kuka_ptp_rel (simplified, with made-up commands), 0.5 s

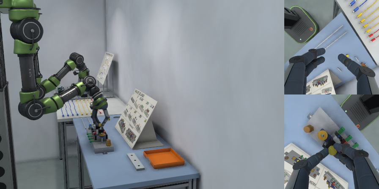R joints -25 -7 117 -35 -91 -122, 432 -124 934, 0 1 -100, -77 63 1, 9, tips 0 -14 144, 12 13 146, -12 12 146. L joints 18 -6 136 -17 -94 -160, 401 361 1041, 0 -1 -100, 70 71 -1, 30, tips 0 24 145, 12 -23 147, -12 -23 147. Torso joints 708. Base. Camera 174 -1782 1453, 29 94 -21, 96 -29 0

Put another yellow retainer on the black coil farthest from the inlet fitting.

R: PTP_REL {A1 0.61, A2 0.15, A3 -1.13, A4 0.91, A5 0.38, A6 0.52}
R: GRIP(0.0)
L: GRIP(29.4)
